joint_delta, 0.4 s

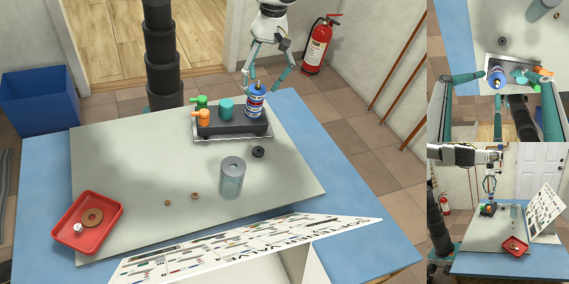R joints 82 -1 -92 71 -98 85 15, 479 183 969, 0 0 -100, -53 -85 0, 67, tips 0 -40 199, 34 20 199, -34 20 200. Torso joints 463. Base. Camera 1054 -147 1484, -61 23 -76, 30 95 5

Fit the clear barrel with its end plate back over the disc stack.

R512535504439513498295504t500499500i502501500m499501500 B500500500
